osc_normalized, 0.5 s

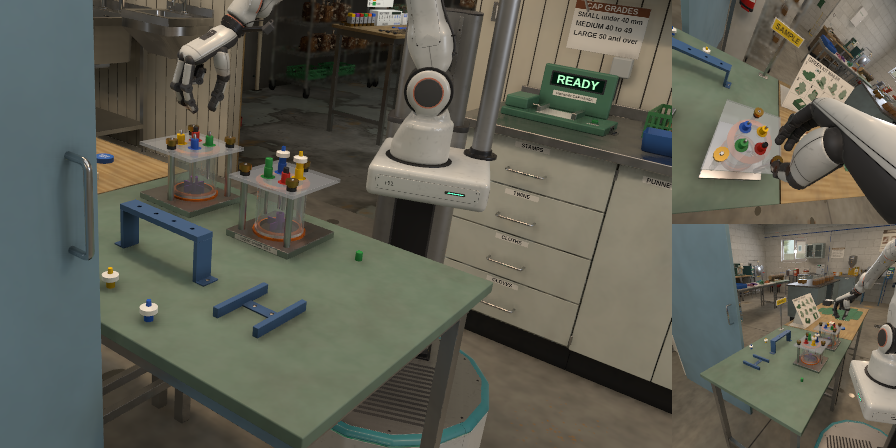R 183 -543 229, -1 -1 -100, 70 -71 0, 31, tips 21 40 176, 34 92 178, 9 92 178, -14 57 94, -31 56 85. Base. Camera 1745 91 611, -92 -16 -37, -21 97 11

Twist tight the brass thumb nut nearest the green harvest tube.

[0.056, 0.132, 0.010, -0.001, -0.002, 0.570, 0.55, 0.000, 0.000, 0.000, 0.000, 0.000, 0.000, 0.000, 0.000, 0.000, 0.000, 0.000, 0.000, 0.000, 0.000, 0.000, 0.000, 0.000, 0.000]
